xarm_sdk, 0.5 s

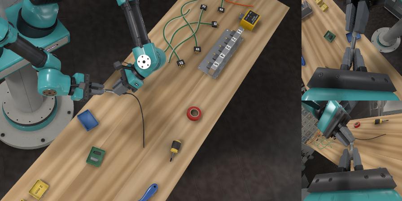R 580 92 183, 53 79 -31, 75 -61 -26, 11. L 615 152 174, -14 -72 -68, -84 45 -31, 11. Camera 1124 -345 1451, -27 39 -88, 64 76 14
right.set_servo_cartesian([579.9, 91.7, 183.3, -140.0, -66.0, 13.6])
right.set_gripper_position(102)
left.set_servo_cartesian([615.1, 151.9, 173.8, -155.4, -41.7, -135.3])
left.set_gripper_position(96)

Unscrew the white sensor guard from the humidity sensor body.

right.set_servo_cartesian([579.8, 91.6, 183.3, -138.6, -65.1, 11.9])
right.set_gripper_position(237)
left.set_servo_cartesian([615.0, 152.1, 174.0, -155.4, -41.6, -135.5])
left.set_gripper_position(0)
